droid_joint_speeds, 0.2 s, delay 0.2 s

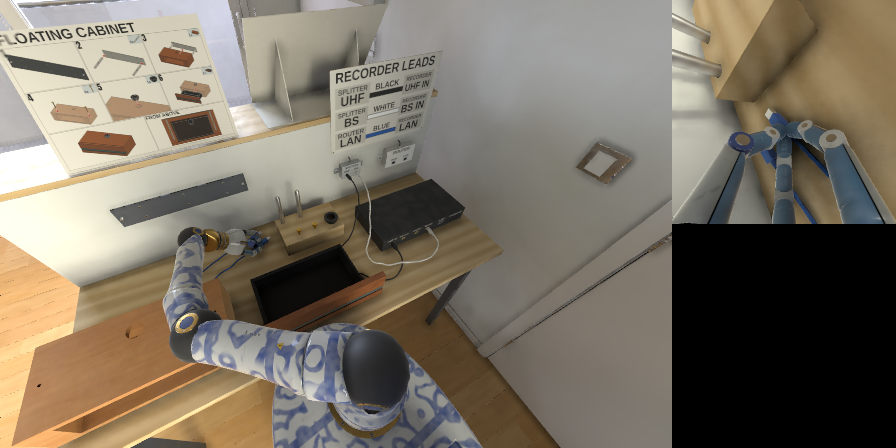R joints -50 99 -82 63 -130 -64 80, 652 19 800, 14 -69 -71, -14 70 -70, 3, tips 0 -6 147, 9 6 147, -10 6 147. Torso joints 544. Base. Camera 5 108 1567, 55 -37 -75, -55 -83 0

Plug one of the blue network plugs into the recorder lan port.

[0.00, 0.00, 0.00, 0.00, 0.00, 0.00, 0.00, 1.00, 0.000, 0.005, -0.002, -0.008, -0.003, -0.003, 0.005, -0.003, -0.003, 0.000, 0.000, 0.000, 0.00]
